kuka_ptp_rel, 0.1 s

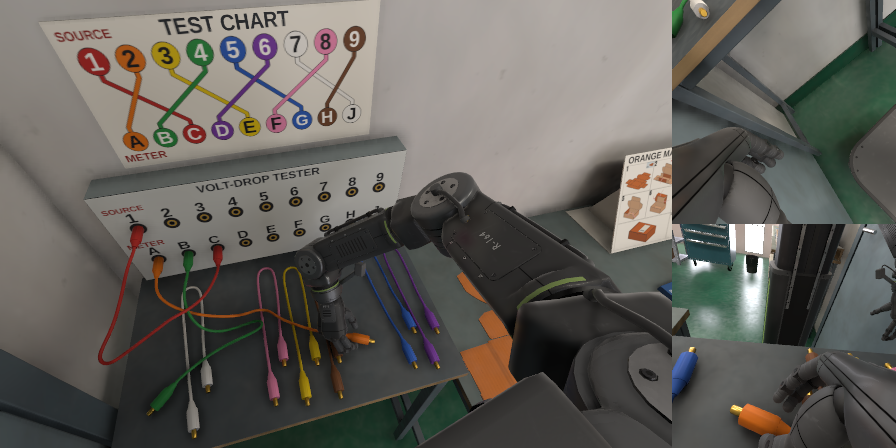R joints 70 26 -120 71 112 -76 -96, 379 -200 891, -15 -44 -89, -81 57 -15, 29, tips 13 19 104, 20 60 105, 5 60 106, -8 34 56, -18 33 50. L joints -52 5 0 115 0 -46 0, 124 222 793, -34 6 -94, -94 4 34, 81, tips 13 10 103, 18 -89 104, 3 -90 105, -11 -90 102, -24 -88 86. Torso joints 904. Base. Head -26 47. Camera 124 -35 1574, 61 -30 -73, -43 -90 0

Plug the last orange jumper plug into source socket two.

R: PTP_REL {A1 -0.53, A2 -0.15, A3 0.08, A4 -0.76, A5 -0.13, A6 0.10, A7 -0.49}
R: GRIP(28.6)
